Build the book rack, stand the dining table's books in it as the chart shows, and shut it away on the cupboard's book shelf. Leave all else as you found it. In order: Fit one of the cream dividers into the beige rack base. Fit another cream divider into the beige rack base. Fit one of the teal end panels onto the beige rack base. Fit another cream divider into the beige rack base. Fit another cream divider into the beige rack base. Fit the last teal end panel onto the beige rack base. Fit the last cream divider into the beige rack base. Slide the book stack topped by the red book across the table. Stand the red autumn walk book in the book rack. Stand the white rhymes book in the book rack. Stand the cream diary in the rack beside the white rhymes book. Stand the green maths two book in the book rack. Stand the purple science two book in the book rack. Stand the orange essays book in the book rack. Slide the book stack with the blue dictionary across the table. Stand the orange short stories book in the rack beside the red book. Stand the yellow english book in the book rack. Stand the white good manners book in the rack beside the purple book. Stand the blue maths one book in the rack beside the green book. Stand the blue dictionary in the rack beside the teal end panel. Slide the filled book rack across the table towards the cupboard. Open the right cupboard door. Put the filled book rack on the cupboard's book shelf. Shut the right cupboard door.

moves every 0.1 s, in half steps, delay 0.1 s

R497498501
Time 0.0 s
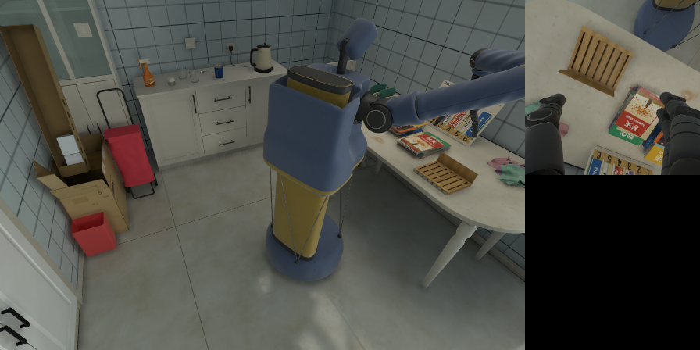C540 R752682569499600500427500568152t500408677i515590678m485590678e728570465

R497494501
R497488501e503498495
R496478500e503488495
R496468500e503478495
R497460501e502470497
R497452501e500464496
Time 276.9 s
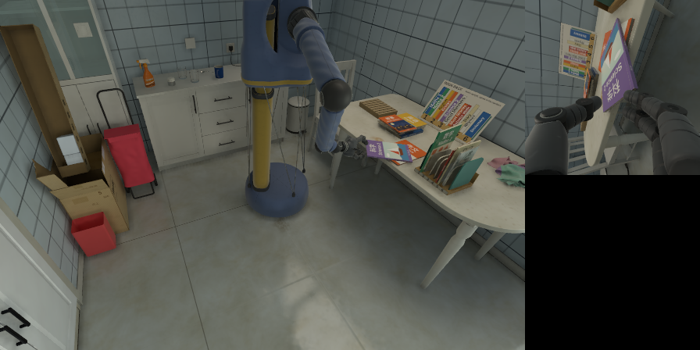C540 R653736599583532546479594471035t500471676i515528678m485528678e571613508

R499528511524520477500
R519534515524520477500
R538538522524520477500
R548530525517514482500e515602554
R551516524509510492500e497562533
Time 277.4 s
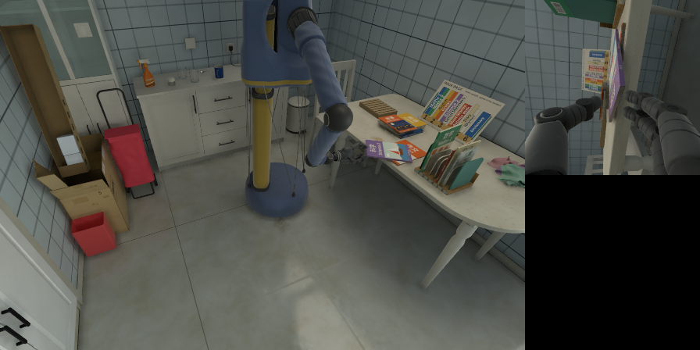C540 R656744601593506536496600495035t500471677i515528678m485528678e581644521

R551504520504506497500e489530515
R547500518e491516508
R529496510e492506502
hold
hold
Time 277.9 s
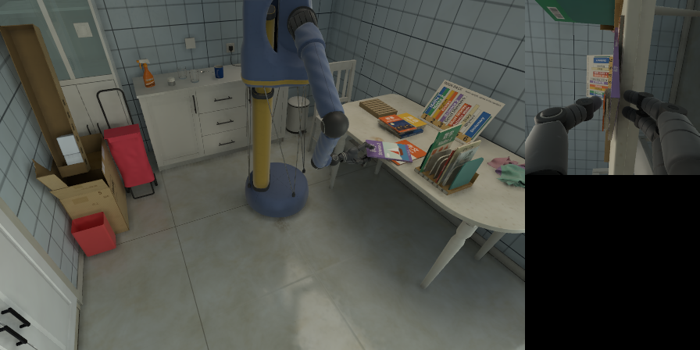C540 R668746606595500532500600500035t500471677i515528678m485528678e580652525

Rt500504500i500496500m500496500
Rt500505500i500495500m500495500
Rt500505500i500495500m500495500
Rt500505500i500495500m500495500
Rt500505500i500495500m500495500
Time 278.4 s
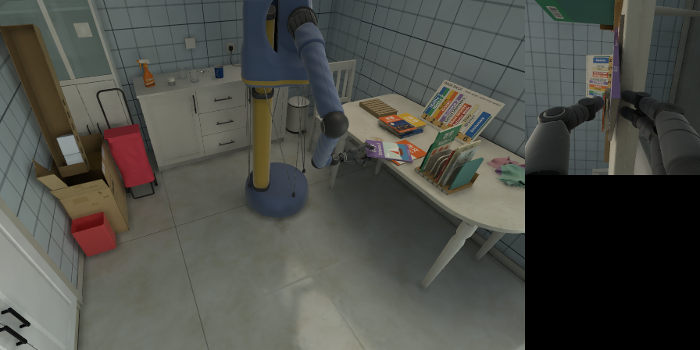C540 R668746606595500532500600500026t500475676i515523678m485524678e579652525

Rt500505500i500495500m500495500
Rt500505500i500495500m500495500
Rt500505500i500495500m500495500
Rt500505500i500495500m500495500
Rt500505500i500495500m500495500
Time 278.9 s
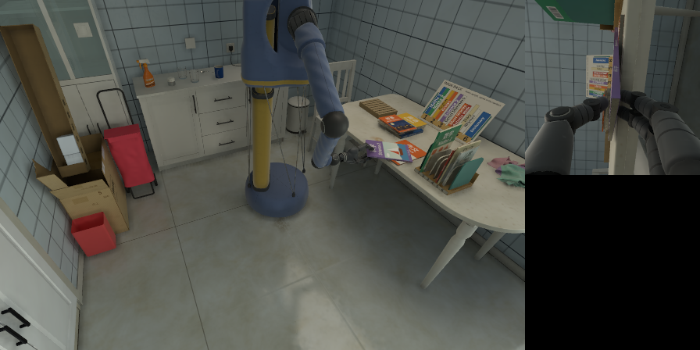C540 R668746606595500532500600500011t500483676i515516678m485516678e579652525

Rt500505500i500499500m500499500
Rt500503498i500496498m500497498
Rt500511495i500490496m500490496
Rt500518490i500484493m500484493
Rt500520490i500483493m500483493
Ri500483493m500483493
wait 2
R503464499504500514500e475452467
